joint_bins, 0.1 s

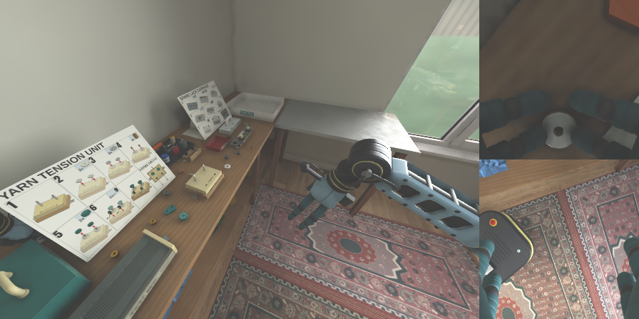R joints 50 65 -42 129 -99 91 -84, 415 -201 183, 19 22 -96, 77 -64 0, 112, tips 19 -66 131, 19 66 131, -19 66 131, -19 -66 131. L joints 50 78 -76 42 -66 50 -120, 413 720 8, 32 9 -94, 27 -96 0, 14, tips 19 15 109, 19 -15 109, -19 -18 111, -19 18 111. Torso joints 681. Base. Head 0 40. Camera 137 0 596, 76 0 -64, 0 -100 0

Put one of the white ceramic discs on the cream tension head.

128 128 128 128 128 128 128 255 128 128 128 128 128 128 128 128 128 128 128 128 134 137 130 139 121 135 134 33 128 128 128 128 128 128 128 128 128 128 127 127 128 128 128 128 128 128
